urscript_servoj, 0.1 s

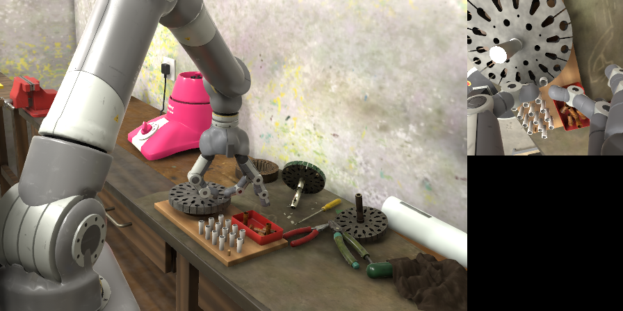R joints -43 31 -2 97 -15 60 37, 482 379 72, 0 0 -100, 98 -21 0, 12, tips 0 -20 158, 30 97 175, 0 15 160, -30 96 176. Torso joints 630. Camera -4 -672 611, 41 84 -35, 91 -42 5
servoj([-0.7584, 0.5482, -0.0355, 1.6975, -0.2591, 1.0488, 0.6413])
rq_move(235)
set_thumb([0.000, -0.020, 0.158])
set_index([0.030, 0.097, 0.175])
set_middle([0.000, 0.015, 0.160])
set_ring([-0.030, 0.096, 0.176])
set_torso([0.630])

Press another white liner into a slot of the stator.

servoj([-0.7237, 0.4727, -0.0425, 1.7834, -0.2543, 1.0374, 0.6098])
rq_move(221)
set_thumb([0.000, -0.023, 0.158])
set_index([0.030, 0.116, 0.164])
set_middle([0.000, 0.021, 0.160])
set_ring([-0.030, 0.113, 0.166])
